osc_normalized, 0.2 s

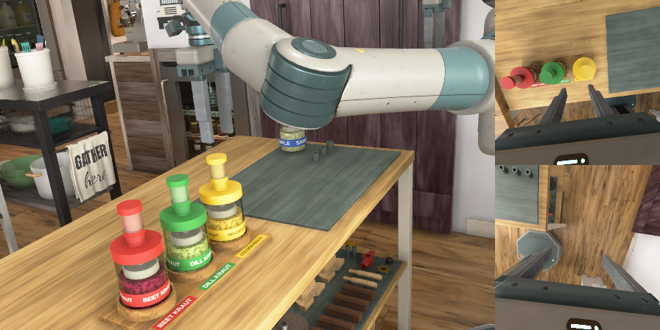R 348 -465 278, 0 0 -100, 0 -100 0, 128. L 534 458 270, 0 0 -100, 0 -100 0, 54. Base. Camera -34 1207 532, 53 -78 -34, -84 -53 -10

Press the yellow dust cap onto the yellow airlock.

[-0.003, 0.001, 0.002, 0.000, 0.000, 0.000, -1.00, -0.260, 0.241, -0.022, 0.000, 0.000, 0.000, 0.16, 0.000, 0.000, 0.000]
